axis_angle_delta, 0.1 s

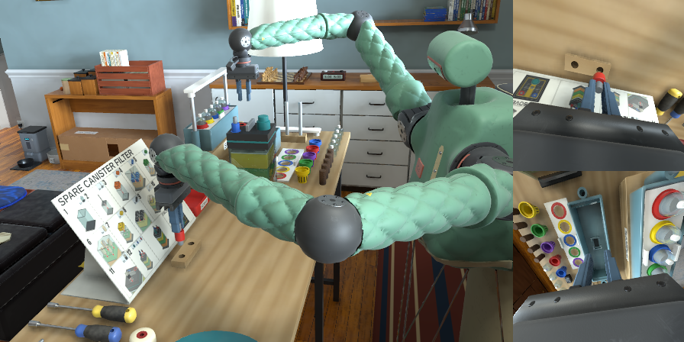R 647 -536 276, 0 0 -100, 95 -31 0, 22. L 862 114 111, 0 0 -100, 33 94 0, 13. Base. Camera 699 1215 717, -4 -92 -39, -100 7 -5

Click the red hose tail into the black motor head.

right position: 0.0 0.0 0.0
left position: -0.7 -1.6 4.5; rotation: 0.64 -0.74 -0.20 0.1; gripper: 0.0
base: 0.0 0.0 0.0
